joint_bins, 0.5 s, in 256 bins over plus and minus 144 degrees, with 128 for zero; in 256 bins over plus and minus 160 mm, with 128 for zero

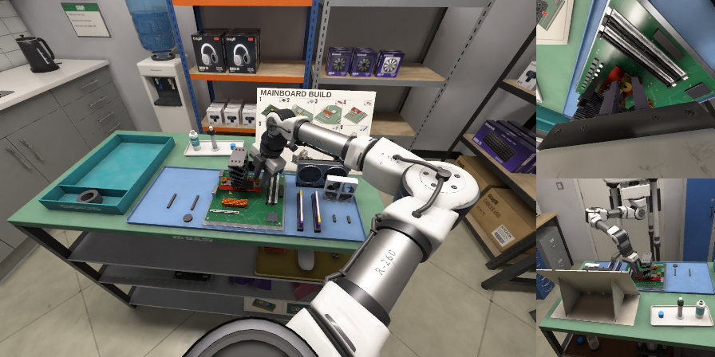R joints 66 102 -93 98 -67 73 87, 759 -88 60, 8 27 -96, -84 -50 -22, 22. Torso joints 623. Base. Head -11 43. Camera 251 -16 540, 72 -14 -68, -20 -98 0

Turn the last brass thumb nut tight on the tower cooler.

127 134 122 128 135 123 175 73 128 128 128 128 128 128
